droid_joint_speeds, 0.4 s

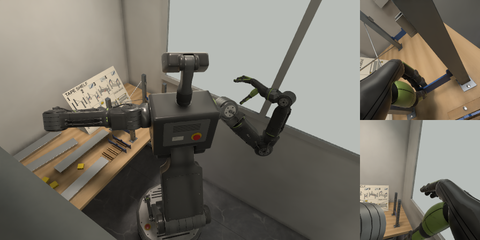R joints 155 139 -63 135 144 -95 27, 119 -318 1246, 40 65 -64, 81 7 58, 96, tips 15 -12 123, 21 106 124, 4 106 125, -13 107 122, -28 104 102. L joints 70 84 -108 121 66 -21 0, 348 286 847, 2 -2 -100, -72 69 -3, 0, tips 15 -41 124, 24 -54 125, 6 -54 125, -10 -43 56, -22 -41 51. Torso joints 456. Base. Camera -661 221 1863, 69 -22 -69, -23 -97 8

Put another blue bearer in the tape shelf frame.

[0.00, 0.00, 0.00, 0.00, 0.00, 0.00, 0.00, 0.00, 0.000, 0.000, 0.000, 0.000, 0.000, 0.000, 0.000, 0.000, 0.000, 0.000, 0.000, 0.000, 0.000, 0.000, 0.000, 0.00, 0.00, 0.00, 0.00, 0.00, 0.00, 0.00, 0.88, -0.003, 0.035, 0.006, 0.002, -0.029, 0.004, 0.000, -0.028, 0.005, 0.001, 0.002, 0.004, 0.001, 0.002, 0.004, 0.000, 0.000, 0.000, 0.000]
